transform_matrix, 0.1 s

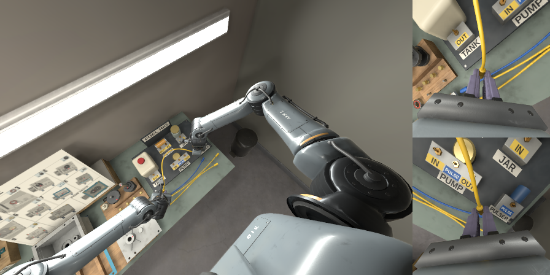R 451 -177 87, 8 8 -99, 70 -72 0, 13. L 395 120 76, 38 -6 -92, -73 -63 -26, 13. Base. Camera 205 -40 920, 31 -27 -91, -67 -75 0
right matrix: 0.711 0.698 0.082 0.451 0.693 -0.716 0.080 -0.177 0.115 0.000 -0.993 0.087; gripper: 0.013
left matrix: 0.571 -0.727 0.380 0.395 -0.771 -0.635 -0.055 0.120 0.281 -0.261 -0.923 0.076; gripper: 0.013
base: 0.000 0.000 0.000

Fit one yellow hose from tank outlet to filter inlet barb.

right matrix: 0.692 0.697 0.186 0.500 0.673 -0.717 0.183 -0.153 0.261 -0.002 -0.965 0.087; gripper: 0.000
left matrix: 0.592 -0.652 0.474 0.426 -0.687 -0.716 -0.127 0.121 0.422 -0.250 -0.872 0.076; gripper: 0.000
